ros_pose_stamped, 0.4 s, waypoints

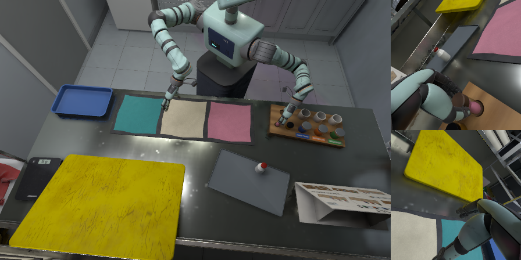R 557 63 194, 0 0 -100, 100 0 0, 81, tips 13 -10 103, 18 89 104, 3 90 105. L 170 525 84, 0 0 -100, -96 -27 0, 25, tips 13 -19 104, 18 -56 105, 4 -57 105. Base. Camera 906 530 1055, -33 -29 -90, -68 73 1
right_pose: {position: {x: 0.5571, y: 0.0627, z: 0.1944}, orientation: {x: 0.707, y: 0.707, z: -0.001, w: 0.000}}
right_gripper: {position: 0.0806}
right_thumb: {thumb_x: 0.0126, thumb_y: -0.0103, thumb_z: 0.1033}
right_index: {index_x: 0.0178, index_y: 0.0890, index_z: 0.1043}
right_middle: {middle_x: 0.0034, middle_y: 0.0896, middle_z: 0.1053}
left_pose: {position: {x: 0.1696, y: 0.5245, z: 0.0839}, orientation: {x: 0.798, y: -0.602, z: 0.000, w: 0.001}}
left_gripper: {position: 0.0246}
left_thumb: {thumb_x: 0.0132, thumb_y: -0.0191, thumb_z: 0.1045}
left_index: {index_x: 0.0176, index_y: -0.0559, index_z: 0.1053}
left_middle: {middle_x: 0.0037, middle_y: -0.0566, middle_z: 0.1047}
base: {forward: 0.0000, left: 0.0000, turn_left: 0.000}

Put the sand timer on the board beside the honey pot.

right_pose: {position: {x: 0.5572, y: 0.0625, z: 0.1943}, orientation: {x: 0.707, y: 0.707, z: -0.001, w: 0.000}}
left_pose: {position: {x: 0.1694, y: 0.5244, z: 0.0801}, orientation: {x: 0.798, y: -0.602, z: 0.000, w: 0.001}}
left_gripper: {position: 0.0090}
left_thumb: {thumb_x: 0.0143, thumb_y: -0.0292, thumb_z: 0.1015}
left_index: {index_x: 0.0176, index_y: -0.0498, index_z: 0.1033}
left_middle: {middle_x: 0.0038, middle_y: -0.0544, middle_z: 0.1038}
